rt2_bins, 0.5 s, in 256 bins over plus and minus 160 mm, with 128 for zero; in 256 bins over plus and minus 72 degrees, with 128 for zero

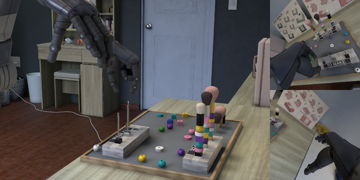R 460 -244 1098, 0 0 -100, 100 0 0, 96, tips 15 -12 123, 21 106 124, 4 106 125, -13 107 122, -28 104 102. L 392 112 963, 1 0 -100, -97 -25 -1, 16, tips 15 -25 124, 15 -69 126, 6 -44 73, -10 -41 66, -22 -40 59. Base. Camera 822 -856 1198, -37 90 -22, 92 38 1

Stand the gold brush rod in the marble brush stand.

0 128 128 128 128 128 128 0 128 128 128 128 128 128 128 128 128 128 128 128 128 128 128 111 188 108 128 128 149 212 128 128 128 128 128 128 128 128 129 128 128 128 128 129 129 128 128 128
